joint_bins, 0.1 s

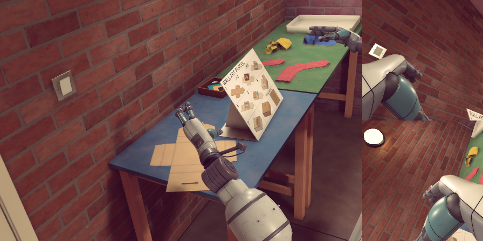R joints 59 24 3 139 27 -61 107, 703 -198 345, 60 79 14, 79 -61 -1, 119, tips 21 -14 152, 30 130 154, 6 130 155. L joints 22 43 38 120 104 -25 7, 641 491 244, 70 -69 -16, -60 -45 -67, 119, tips 21 14 152, 30 -130 154, 6 -130 154. Torso joints 286. Base. Camera -265 1124 847, 75 -46 -47, -57 -81 -13

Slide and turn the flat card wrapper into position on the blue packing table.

128 128 128 128 128 128 128 255 128 128 128 128 128 128 128 128 128 127 138 127 122 130 120 133 255 128 128 128 128 128 128 128 128 128 128 128 128 128
